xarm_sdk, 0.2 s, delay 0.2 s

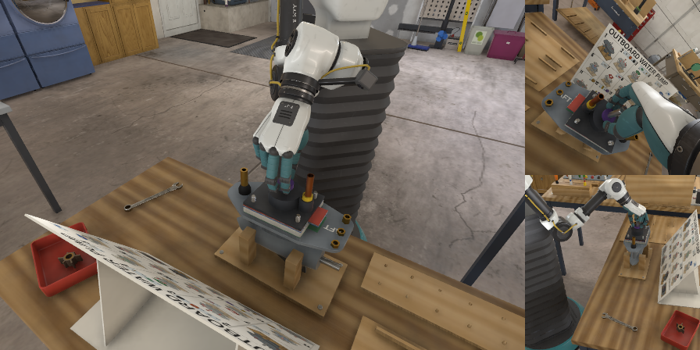R 504 -327 240, 0 0 -100, 77 -64 0, 23, tips 14 26 124, 24 64 125, 6 65 125, -10 43 57, -22 42 52. Base. Camera 891 -458 562, -77 18 -61, 21 98 1
arm.set_servo_cartesian([504.0, -326.7, 239.9, 180.0, 0.0, 50.5])
arm.set_gripper_position(208)
arm.move_thumb(14.3, 26.1, 124.5)
arm.move_index(23.7, 64.2, 125.4)
arm.move_middle(6.1, 64.9, 124.8)
arm.move_ring(-9.9, 42.6, 57.1)
arm.move_little(-21.5, 41.5, 51.8)
base.move(0.0, 0.0, 0.0)

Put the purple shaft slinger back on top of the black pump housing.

arm.set_servo_cartesian([503.9, -326.8, 239.7, 180.0, 0.0, 50.5])
arm.set_gripper_position(327)
arm.move_thumb(14.2, 18.9, 124.7)
arm.move_index(23.8, 73.4, 125.0)
arm.move_middle(6.1, 73.8, 125.1)
arm.move_ring(-9.9, 41.5, 60.0)
arm.move_little(-21.8, 40.5, 53.7)
